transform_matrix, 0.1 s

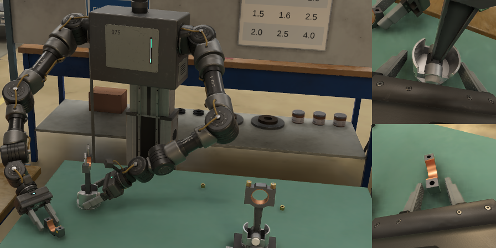R 696 -64 18, 42 76 -50, 88 -48 0, 45. L 518 -6 32, 26 -82 -51, -95 -30 0, 106. Camera 1977 725 969, -89 -24 -38, -28 96 4
right matrix: 0.241 0.876 0.418 0.696 0.436 -0.483 0.759 -0.064 0.867 0.000 -0.498 0.018; gripper: 0.045
left matrix: 0.157 -0.952 0.261 0.518 -0.491 -0.305 -0.816 -0.006 0.857 0.000 -0.515 0.032; gripper: 0.106

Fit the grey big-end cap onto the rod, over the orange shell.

right matrix: 0.241 0.876 0.419 0.696 0.436 -0.483 0.759 -0.064 0.867 0.000 -0.498 0.018; gripper: 0.008
left matrix: 0.157 -0.953 0.261 0.518 -0.490 -0.305 -0.817 -0.006 0.857 0.000 -0.515 0.031; gripper: 0.066
